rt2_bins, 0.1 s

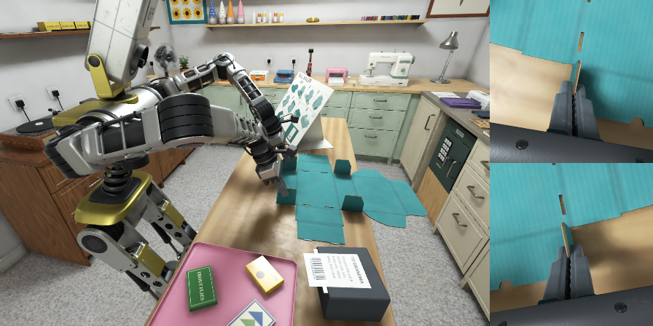R 525 -46 50, 45 -5 -89, -11 -99 0, 2. L 548 163 50, 45 -5 -89, -11 -99 0, 2. Base. Camera 465 -660 514, -9 86 -51, 100 9 -2

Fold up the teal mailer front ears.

0 121 127 128 128 128 128 255 121 127 128 128 128 128 254 128 128 128
